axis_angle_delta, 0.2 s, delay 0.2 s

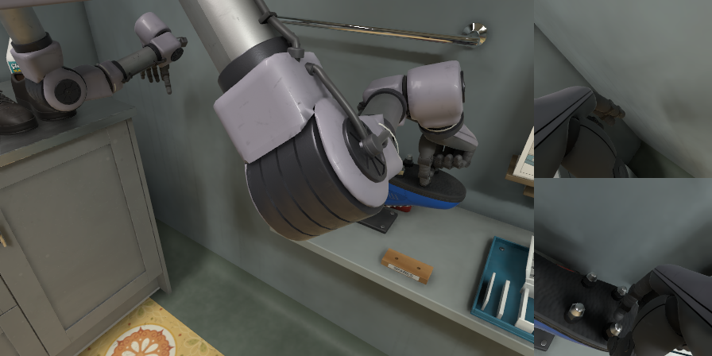R 421 -474 953, 0 -1 -100, 98 -19 0, 9, tips 15 29 124, 22 64 126, 5 43 74, -11 40 66, -27 38 59. L 475 382 953, 10 3 -99, -43 -90 -7, 96, tips 15 12 123, 26 -105 124, 5 -106 125, -16 -106 122, -40 -102 103. Base. Camera -222 -573 1320, 66 51 -54, 61 -80 -1

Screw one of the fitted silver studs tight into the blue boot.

right position: 0.0 0.1 -0.3; rotation: 0.33 -0.64 0.70 0.7; gripper: 0.2; thumb: 0.0 0.4 0.0; index: -0.1 -0.7 0.0; middle: 0.0 0.0 0.0; ring: 0.0 0.0 0.0; little: 0.0 0.0 0.0
left position: 0.0 0.0 0.0
base: 0.0 0.0 0.0
